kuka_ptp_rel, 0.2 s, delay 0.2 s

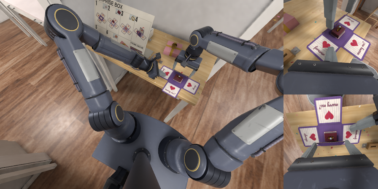R joints -6 45 33 85 -41 73 59, 484 -26 73, 0 0 -100, 13 99 0, 96. L joints 32 36 35 122 43 11 67, 458 71 17, 35 -68 -64, -89 -46 0, 0. Torso joints 400. Base. Camera 28 26 592, 38 18 -91, 42 -91 0

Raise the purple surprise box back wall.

R: PTP_REL {A1 0.04, A2 -0.03, A3 -0.01, A4 0.08, A5 0.00, A6 -0.05, A7 0.00}
R: GRIP(94.1)
L: GRIP(0.3)
